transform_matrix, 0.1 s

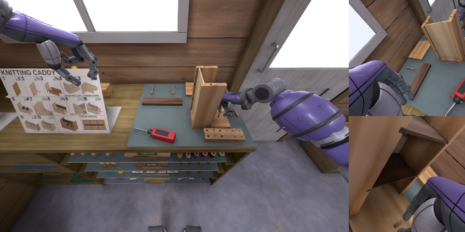R 556 -241 76, 1 0 -100, 86 50 1, 7, tips 15 31 125, 15 63 126, 7 43 74, -10 40 66. L 442 242 335, 0 0 -100, -82 58 0, 24, tips 15 -27 124, 24 -66 125, 7 -67 125, -10 -40 66. Base. Head 0 49. Camera 160 0 501, 66 0 -75, 0 -100 0
right matrix: -0.503 0.864 0.007 0.556 0.864 0.503 -0.002 -0.241 -0.006 0.005 -1.000 0.076; gripper: 0.007; thumb: 0.015 0.031 0.125; index: 0.015 0.063 0.126; middle: 0.007 0.043 0.074; ring: -0.010 0.040 0.066
left matrix: -0.578 -0.816 -0.003 0.442 -0.816 0.578 0.000 0.242 0.002 0.002 -1.000 0.335; gripper: 0.024; thumb: 0.015 -0.027 0.124; index: 0.024 -0.066 0.125; middle: 0.007 -0.067 0.125; ring: -0.010 -0.040 0.066
base: 0.000 0.000 0.000
head: 0.000 0.855

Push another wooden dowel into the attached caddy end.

right matrix: -0.504 0.864 0.006 0.552 0.864 0.504 -0.001 -0.243 -0.004 0.004 -1.000 0.077; middle: 0.007 0.043 0.075
left matrix: -0.578 -0.816 -0.003 0.442 -0.816 0.578 0.000 0.242 0.002 0.003 -1.000 0.335; thumb: 0.015 -0.028 0.124
head: -0.002 0.852
